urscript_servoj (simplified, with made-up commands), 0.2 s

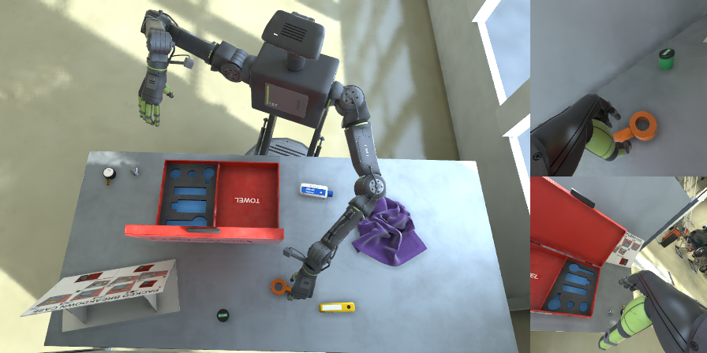R joints 9 103 37 118 -76 92 -144, 338 -357 1224, 0 0 -100, 100 0 0, 96, tips 15 -12 123, 21 106 124, 4 106 125, -13 107 122, -28 104 102. L joints 69 35 -71 60 61 -50 39, 684 246 874, 3 -23 -97, -99 -13 0, 27, tips 15 -18 125, 15 -76 126, 6 -43 74, -10 -41 66, -21 -39 59. Torso joints 413. Base. Camera 877 191 2278, -38 -12 -92, -35 94 2
right: servoj([0.1615, 1.7980, 0.6496, 2.0620, -1.3212, 1.6091, -2.5214])
right: rq_move(0)
right: set_thumb([0.015, -0.012, 0.123])
right: set_index([0.021, 0.106, 0.124])
right: set_middle([0.004, 0.106, 0.125])
right: set_ring([-0.013, 0.107, 0.122])
right: set_little([-0.028, 0.104, 0.102])
left: servoj([1.2099, 0.6145, -1.2420, 1.0517, 1.0719, -0.8652, 0.6761])
left: rq_move(183)
left: set_thumb([0.015, -0.018, 0.125])
left: set_index([0.015, -0.076, 0.126])
left: set_middle([0.006, -0.043, 0.074])
left: set_ring([-0.010, -0.041, 0.066])
left: set_little([-0.021, -0.039, 0.059])
set_torso([0.413])
set_base([0.000, 0.000, 0.0000])

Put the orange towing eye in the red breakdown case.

right: servoj([0.1602, 1.7986, 0.6491, 2.0611, -1.3213, 1.6079, -2.5218])
left: servoj([1.2066, 0.6121, -1.2412, 1.0475, 1.0724, -0.8626, 0.6745])
left: rq_move(188)
left: set_thumb([0.015, -0.020, 0.125])
left: set_index([0.015, -0.074, 0.126])
left: set_ring([-0.010, -0.040, 0.065])
set_base([0.000, 0.000, -0.0002])
